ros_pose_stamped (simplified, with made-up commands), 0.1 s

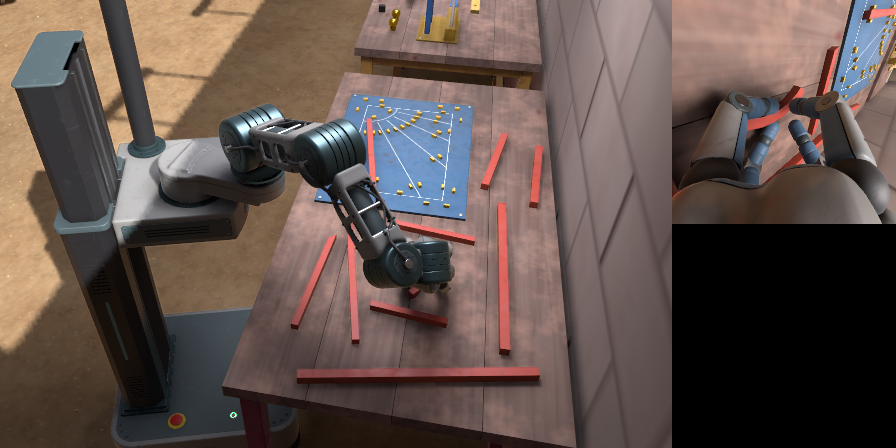R 540 -237 28, 19 67 -72, 82 29 49, 26, tips 0 -22 158, 22 0 157, 0 22 157, -23 0 157. Base. Camera 242 -1156 980, 9 74 -66, 99 -12 0
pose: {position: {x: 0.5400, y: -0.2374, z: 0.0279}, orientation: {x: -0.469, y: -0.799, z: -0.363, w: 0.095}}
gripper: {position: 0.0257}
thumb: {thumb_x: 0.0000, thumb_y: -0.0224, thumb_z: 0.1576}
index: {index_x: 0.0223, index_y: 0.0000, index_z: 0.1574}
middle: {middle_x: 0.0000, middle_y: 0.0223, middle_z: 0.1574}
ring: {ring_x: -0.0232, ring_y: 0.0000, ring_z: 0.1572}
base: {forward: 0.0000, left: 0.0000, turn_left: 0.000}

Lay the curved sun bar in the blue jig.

pose: {position: {x: 0.5401, y: -0.2375, z: 0.0268}, orientation: {x: -0.470, y: -0.799, z: -0.363, w: 0.095}}
gripper: {position: 0.0118}
thumb: {thumb_x: 0.0000, thumb_y: -0.0134, thumb_z: 0.1516}
index: {index_x: 0.0073, index_y: 0.0000, index_z: 0.1494}
middle: {middle_x: 0.0000, middle_y: 0.0073, middle_z: 0.1494}
ring: {ring_x: -0.0082, ring_y: 0.0000, ring_z: 0.1492}
